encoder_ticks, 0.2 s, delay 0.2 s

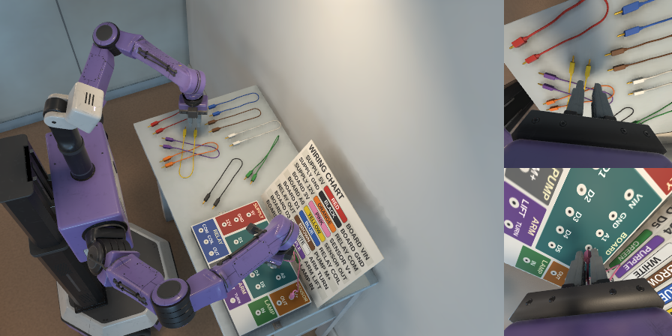R joints 142 52 36 92 -31 -98 91, 522 -354 86, 0 0 -100, 61 79 0, 15. L joints 130 58 64 118 -34 -106 -21, 429 218 88, 0 -1 -100, 94 -33 1, 19. Torso joints 554. Base. Camera 206 -811 1454, 22 49 -84, 95 -32 6
3668,2640,2461,3096,1700,931,3085,15,3529,2707,2773,3388,1662,836,1813,19,554,0,0,2048

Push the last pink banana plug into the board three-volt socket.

3667,2640,2461,3096,1698,932,3085,0,3528,2708,2766,3391,1657,833,1813,19,554,0,0,2048
